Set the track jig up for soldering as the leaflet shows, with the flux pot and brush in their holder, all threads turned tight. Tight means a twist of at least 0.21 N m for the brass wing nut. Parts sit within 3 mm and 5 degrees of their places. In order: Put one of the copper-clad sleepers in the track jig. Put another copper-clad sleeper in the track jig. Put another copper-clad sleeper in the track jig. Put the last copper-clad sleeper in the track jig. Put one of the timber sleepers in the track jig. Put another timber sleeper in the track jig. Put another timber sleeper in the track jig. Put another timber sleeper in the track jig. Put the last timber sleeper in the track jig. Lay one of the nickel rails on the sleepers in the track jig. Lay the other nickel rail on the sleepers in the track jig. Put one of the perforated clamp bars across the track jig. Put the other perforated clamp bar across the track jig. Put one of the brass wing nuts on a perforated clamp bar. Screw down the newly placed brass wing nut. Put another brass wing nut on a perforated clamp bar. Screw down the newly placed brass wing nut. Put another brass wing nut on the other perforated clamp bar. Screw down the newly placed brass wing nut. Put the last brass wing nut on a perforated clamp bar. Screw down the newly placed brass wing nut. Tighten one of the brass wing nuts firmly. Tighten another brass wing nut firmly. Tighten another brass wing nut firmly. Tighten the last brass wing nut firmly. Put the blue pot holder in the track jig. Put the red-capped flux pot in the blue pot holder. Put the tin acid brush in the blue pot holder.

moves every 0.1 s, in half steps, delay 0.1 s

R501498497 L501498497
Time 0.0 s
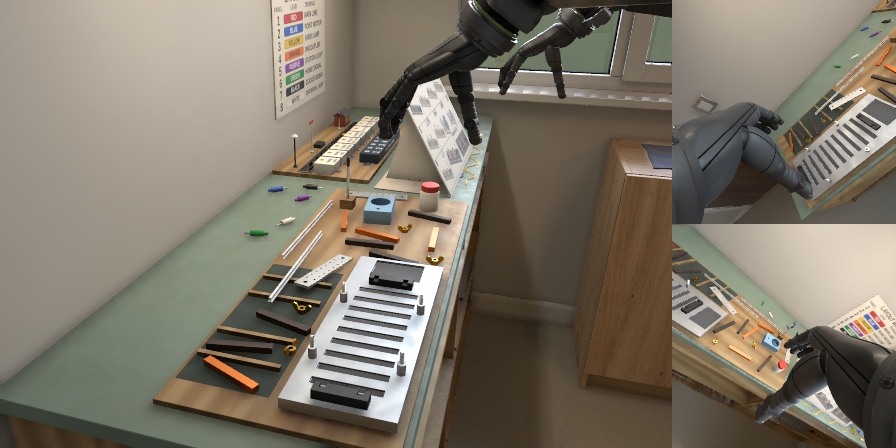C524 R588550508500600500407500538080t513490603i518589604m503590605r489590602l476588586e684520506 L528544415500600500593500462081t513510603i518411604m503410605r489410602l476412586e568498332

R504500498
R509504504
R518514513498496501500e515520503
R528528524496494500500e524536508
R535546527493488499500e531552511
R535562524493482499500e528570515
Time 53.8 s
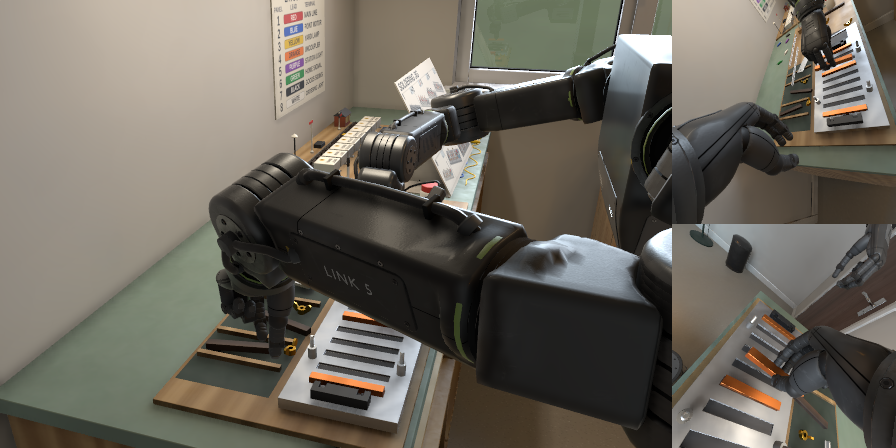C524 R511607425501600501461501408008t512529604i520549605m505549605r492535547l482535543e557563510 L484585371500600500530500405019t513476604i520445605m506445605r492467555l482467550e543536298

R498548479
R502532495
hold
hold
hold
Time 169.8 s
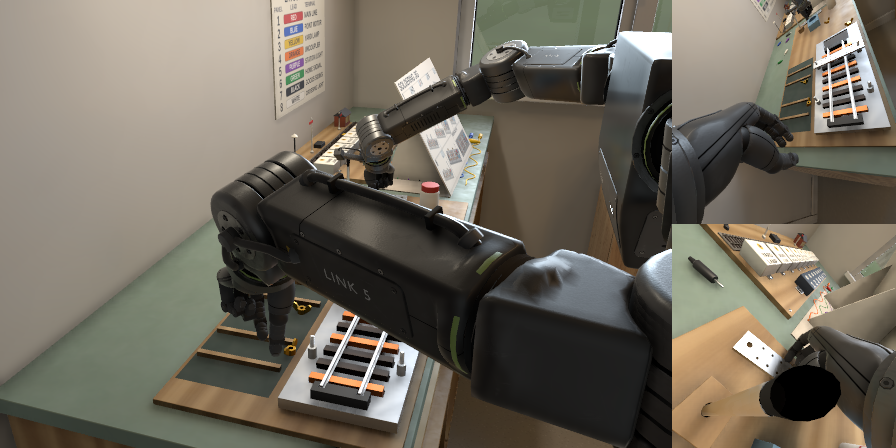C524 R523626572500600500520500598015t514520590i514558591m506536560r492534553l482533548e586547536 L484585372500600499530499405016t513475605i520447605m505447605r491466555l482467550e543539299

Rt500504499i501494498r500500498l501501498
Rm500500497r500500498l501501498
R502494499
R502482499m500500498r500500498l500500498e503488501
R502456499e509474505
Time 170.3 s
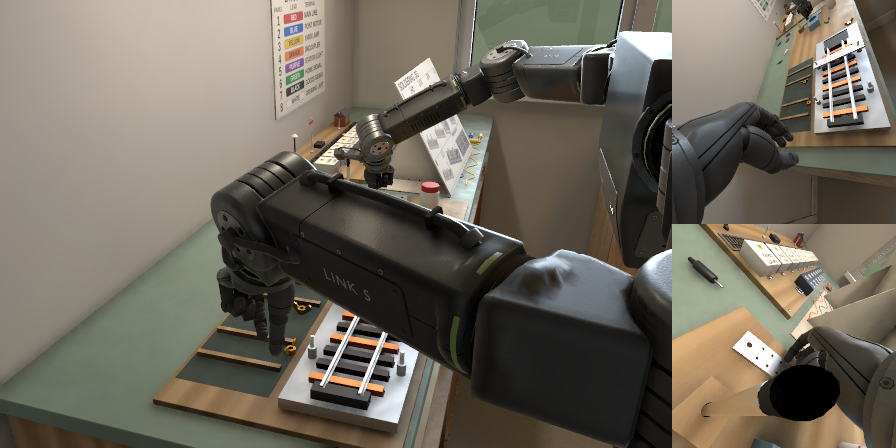C524 R523625572500600500520500598015t514520591i514558591m506536555r492534550l483534545e586547536 L484585372500600499530499405016t513475605i520447605m505447605r491466555l482467550e543539299

R502426499t500505498m500501498r499501498l500501499
R502394499
R503368497500498500500e528436510 Le494500502
R499358478500488500500e532420508
R497362449500474500500m500501500r500501499l500501499e535412505
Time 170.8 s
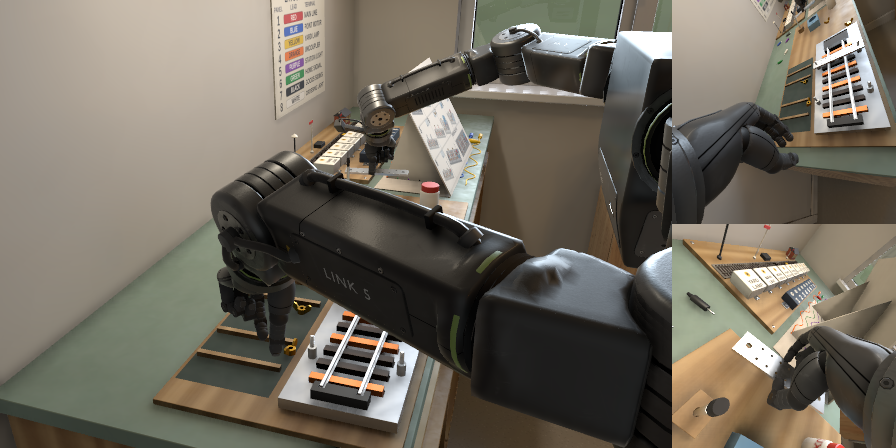C524 R523610572500600500519500598015t514520591i514558591m506537553r491534548l482535544e590539538 L484585372500600499530499405016t513475605i520447605m505447605r491466555l482467550e543539299

R495394413500454500500e541428504
R492436381500438500500e541452504
R491474358499426498500e532476504
R489498348499420498500e521494504
R489506344499418498500e512496502
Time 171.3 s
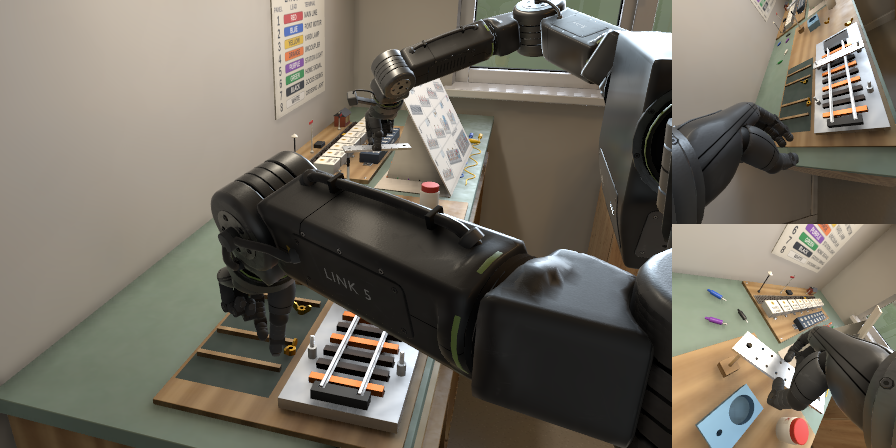C524 R521591551499600501482499598015t514520591i514558591m506538553r492535547l482535543e598526539 L484585372500600500530499405016t513475605i520447605m505447605r491466555l482467550e543539299

R489510344497416499500e503504501
R488510342497416499500
R488510342498416501500
R488508342498416501500
R488508342498416501500e458492488
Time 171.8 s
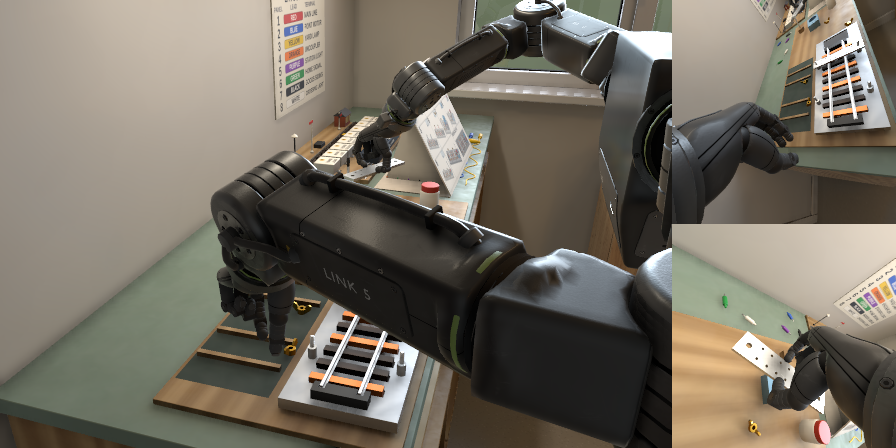C524 R519592522500600501434499575015t514520591i514558591m506538553r492535547l482535543e598526539 L484585372500600499530499405016t513475605i520447605m505447605r491466555l482467550e543539299

R488508342497416499500e447488484
R488510342497416499500e439486480
R488510342497416499500e430488474
R490510341498416501500e422488466
R490510341498416501500e418490461
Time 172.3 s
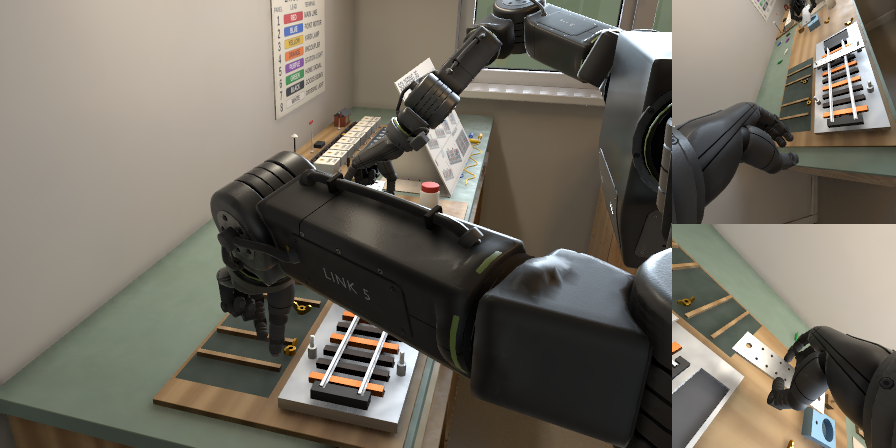C524 R516594490500600501403500526015t514520591i514558592m506538553r492535547l482535543e588524536 L484585372500600499530499405016t513475605i520447605m505447605r491466555l482467550e543539299

R490508341498416501500e411490451
R488508342497416499500e407488442
R488508342497416499500e404488430
R489508344496418500500e406484419
R489510344496418502500e407480405
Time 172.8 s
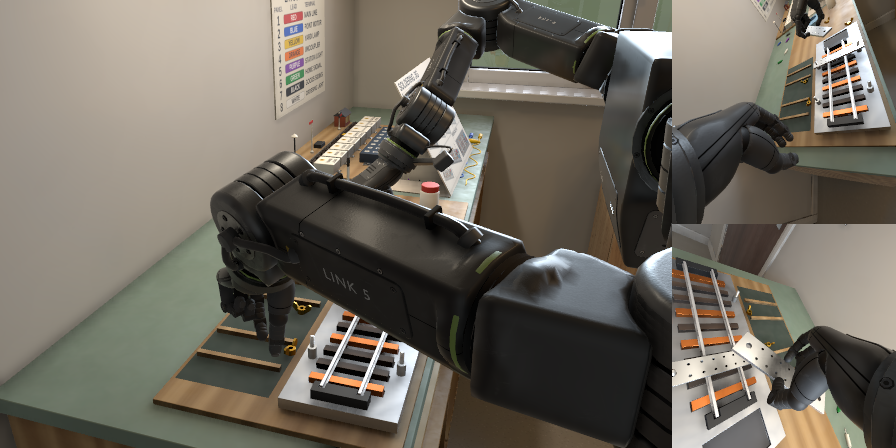C524 R513596458501600501405501468015t514520591i514558592m506538553r492535547l482535543e569521525 L484585372500600499530499405016t513475605i520447605m505447605r491466555l482467550e543539299

R489508344496416502500e409474391
R489508344498416501500e412468372
R490512345498418501500e419488374
R487522349496422502500e426540390
R490536371496434502500
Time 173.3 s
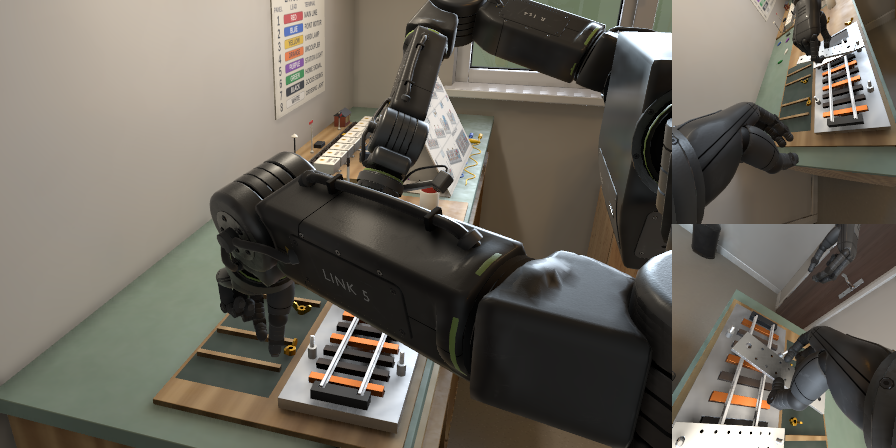C524 R510599423501600502444502417015t514520591i514558592m506538553r492535547l482535543e551516502 L484585372500600499530499405016t513475605i520447605m505447605r491466555l482467550e543539299

R494550405494450502500
R499554442496470502500
R503544471496484502500
R503528488e493542494
hold
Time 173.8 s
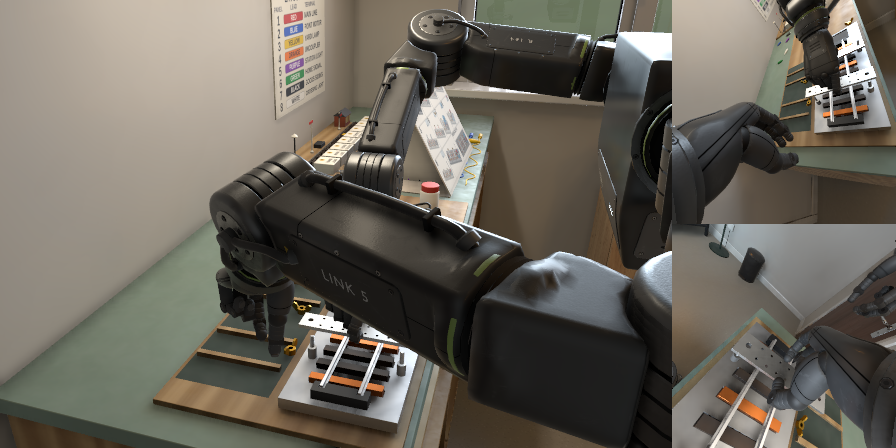C524 R508608408500600501469501405015t514520591i514558592m506538553r492535547l482535543e542530490 L484585372500600499530499405016t513475605i520447605m505447605r491466555l482467550e543539299

hold
hold
R503500501
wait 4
R503498503
hold
hold
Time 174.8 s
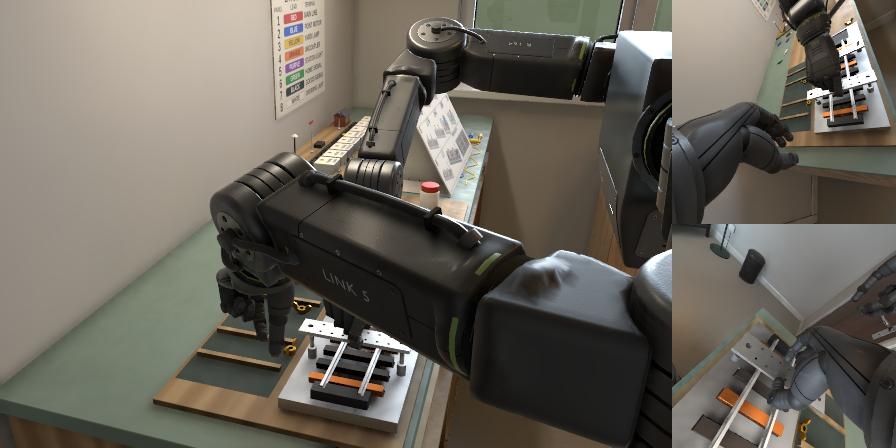C524 R508610407500600500470500405015t514520591i514558592m506538553r492535547l482535543e541533490 L484585372500600500530500405016t513475605i520447605m505447605r491466555l482467550e543539299

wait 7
R504500500501502497500
R504502498502504495500
R504506498502504495500
R504508498
R503510501
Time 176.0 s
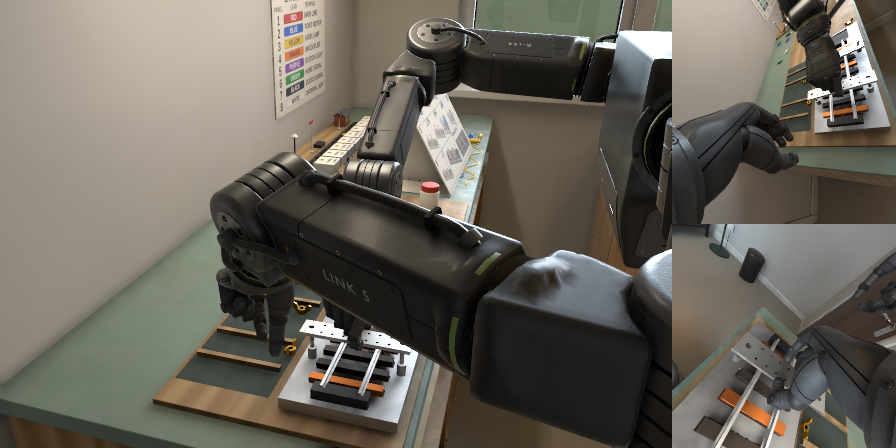C524 R509610407502600501469501405015t514520591i514558592m506538553r492535547l482535543e541533490 L484585372500600500530500405016t513475605i520447605m505447605r491466555l482467550e543539299

R503508501
R503508503
R503506501
R503508501
R503510501500500500500
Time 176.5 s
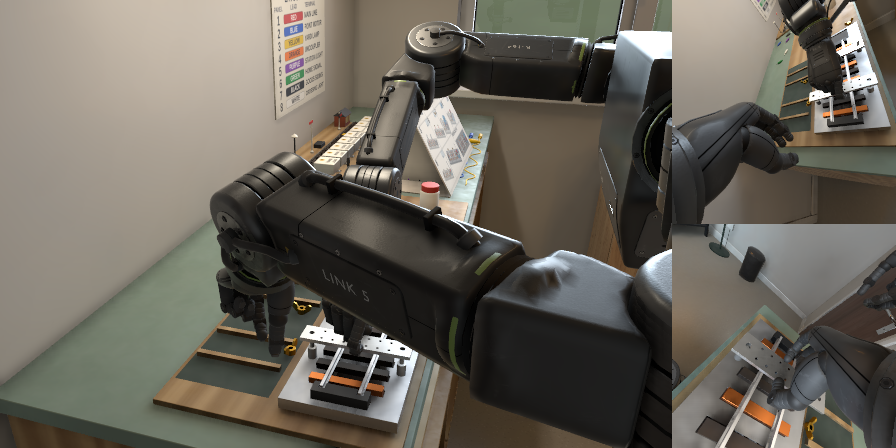C524 R509612407503600501468502405015t514520591i514558592m506538553r492535547l482535543e541534489 L484585372500600500530500405016t513475605i520447605m505447605r491466555l482467550e543539299

R503512501
R503512501e498522501
R504512500e502526504
R504512500e502526504
R503510501e502522504
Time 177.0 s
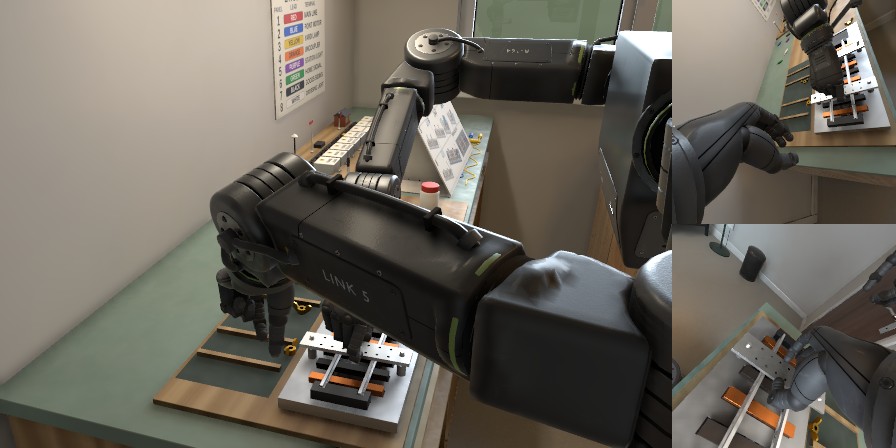C524 R509615407503600501468502405015t514520591i514558592m506538553r492535547l482535543e541537489 L484585372500600500530500405016t513475605i520447605m505447605r491466555l482467550e543539299

hold
hold
R503500501
hold
hold
Rt500502499i501497499
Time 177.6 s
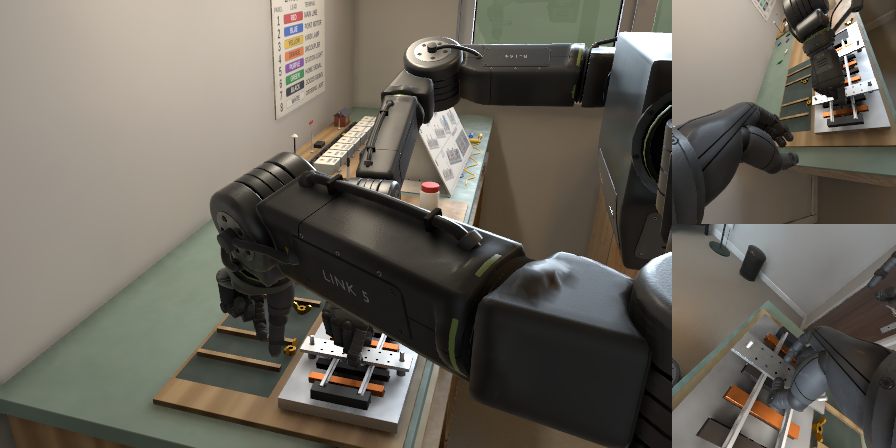C524 R509617407503600501468502405015t514520591i514558592m506538553r492535547l482535543e541540490 L484585372500600500530500405016t513475605i520447605m505447605r491466555l482467550e543539299

Rt500501500i500499500
Rt500499500i500501500
Rt500498500i500502500
Rt500497500i500503500
Rt499497500i499504500m500500501r500500501l500499501
Rm500499504r500498503
Rt500499500m500500505r500499505l500498504
Rm500500505l500499503
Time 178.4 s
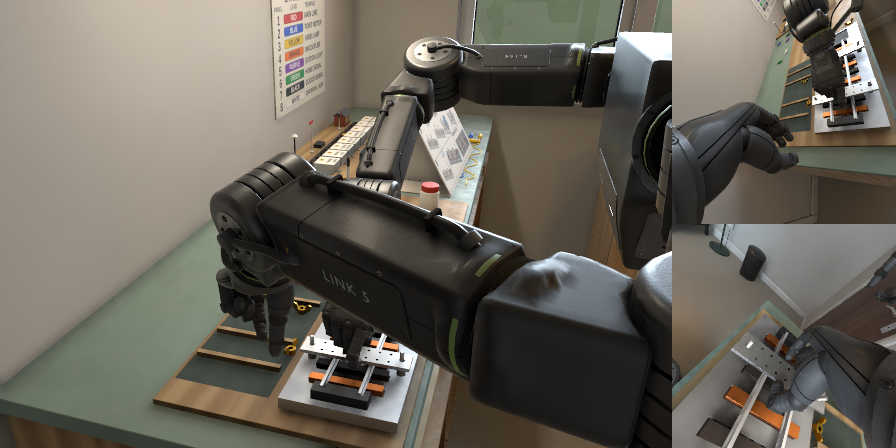C524 R509617407503600501468502405021t513516591i514562592m506537555r492534549l482534544e541540490 L484585372500600500530500405016t513475605i520447605m505447605r491466555l482467550e543539299

Rm500500505r500500502l501499505
Rr500500502
Rm500499503l501499502
Rr500500502l500500501
Rr500500502l500500501
R503496503
R503480503
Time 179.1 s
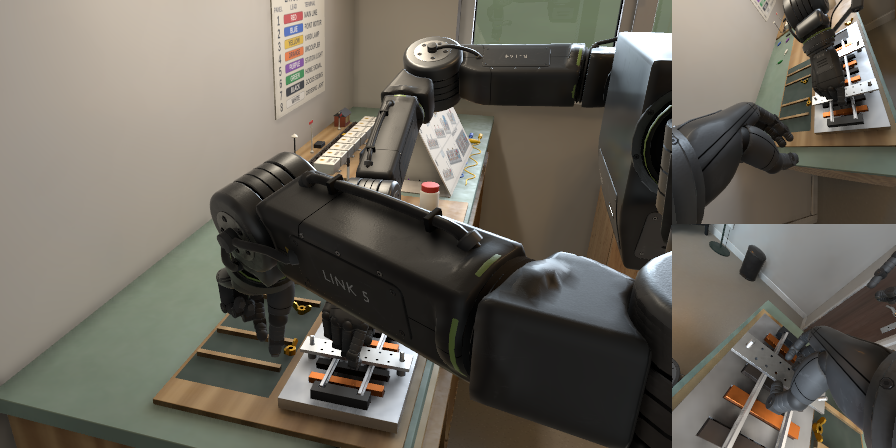C524 R509617407503600501468502405021t514516591i514562592m506537562r492534554l482533550e541540490 L484585372500600500530500405016t513475605i520447605m505447605r491466555l482467550e543539299

R505460507
R513440525500498500500
R528428549500494500500
R540428578498490501500e539460581
R549440599498486501500e556466600
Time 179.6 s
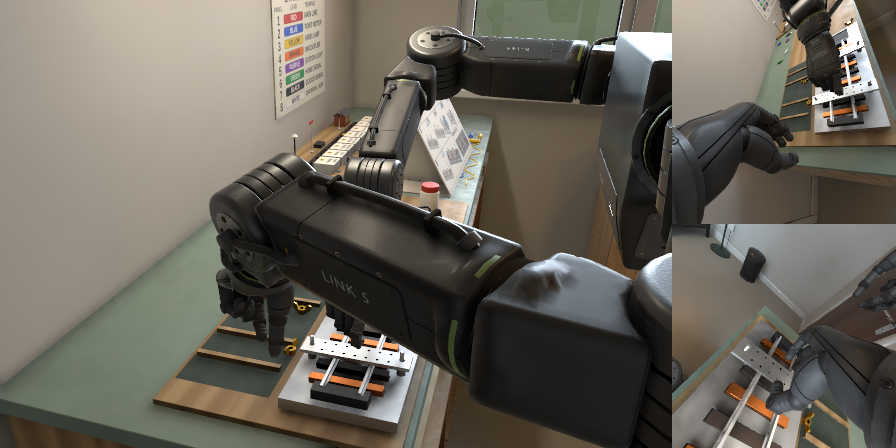C524 R510609410502600501469502405021t514516591i514562592m506537562r492534555l482533550e543535495 L484585372500600500530500405016t513475605i520447605m505447605r491466555l482467550e543539299

R551462602500486500500
R547486593500488500500
R536508567499490498500
R523524542
R513524520
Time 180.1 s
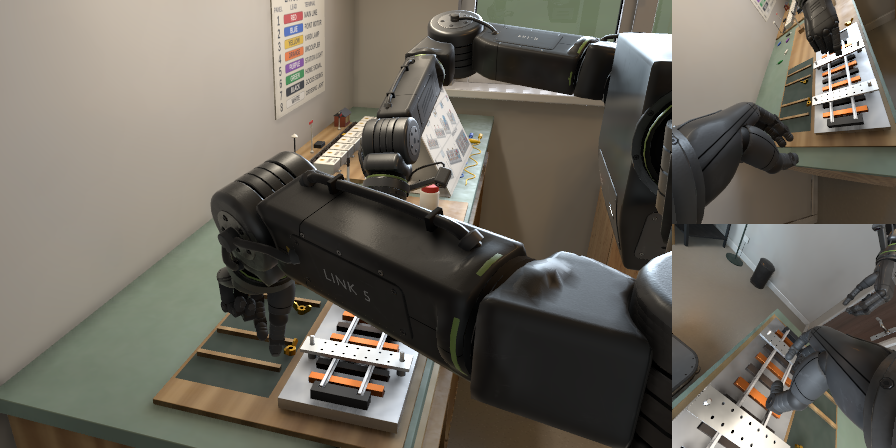C524 R519602429501600500477501403021t514516591i514562592m506537562r492534555l482533550e554532513 L484585372500600500530500405016t513475605i520447605m505447605r491466555l482467550e543539299

hold
hold
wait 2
Ri500501501
Rt500497505i500506507m499500508
Rt501488512i501515513m498509527
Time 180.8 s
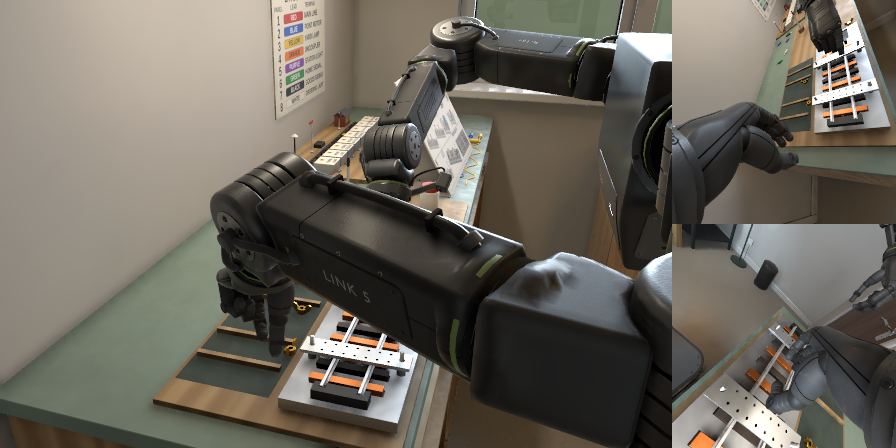C524 R520605431502600500478501402021t514516591i513563592m506537562r492534555l482533550e556534515 L484585372500600500530500405016t513475605i520447605m505447605r491466555l482467550e543539299

Rt501479512i503522510m499534539
Rt499478507i504516505m500545533
Rt499486501i505507501m501542515
Rt498494499i504504499m501524502
Rt499498499i503503499m501511499
